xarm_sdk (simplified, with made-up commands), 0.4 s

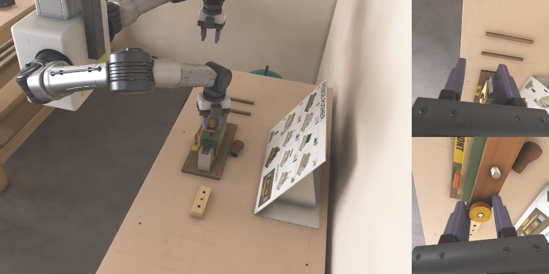R 524 -81 154, 0 0 -100, 90 43 0, 35. L 420 320 248, 0 0 -100, 100 -1 0, 42. Base. Camera 716 -1164 989, -15 76 -63, 97 24 6
right.set_servo_cartesian([523.8, -81.3, 154.0, -179.9, -0.2, 115.6])
right.set_gripper_position(316)
left.set_servo_cartesian([420.0, 320.1, 248.3, 179.8, -0.1, 89.2])
left.set_gripper_position(378)
base.move(0.0, 0.0, 0.0)

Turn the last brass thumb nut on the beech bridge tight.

right.set_servo_cartesian([523.7, -80.3, 154.1, -179.9, -0.2, 165.3])
left.set_servo_cartesian([420.0, 320.3, 248.5, 179.8, -0.2, 89.0])
base.move(0.1, 0.1, 0.0)
